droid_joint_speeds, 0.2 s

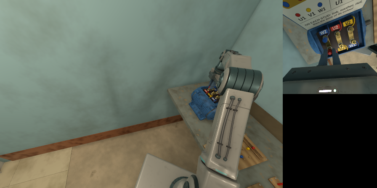R joints 0 48 -9 59 7 73 61, 712 -51 224, 0 -1 -100, -93 -36 0, 13. Torso joints 546. Base. Camera -2 181 750, 64 26 -73, 38 -92 0

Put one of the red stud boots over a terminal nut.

[0.00, 0.01, 0.00, 0.01, 0.00, -0.01, 0.00, 1.00, 0.000, 0.000, 0.000, 0.00]
